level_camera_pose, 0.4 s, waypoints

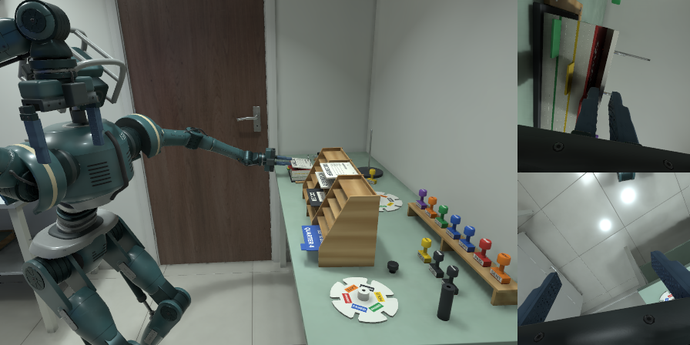R -345 147 590, 0 100 0, 33 0 94, 110. L 131 511 1593, 99 11 -1, 11 -99 0, 14. Base. Camera 594, -1 33 94, 100 4 0
R414537398500600500533500594110 L533628648599511499511401500014 B500500500

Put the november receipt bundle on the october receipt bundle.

L526624636600510499510400499017
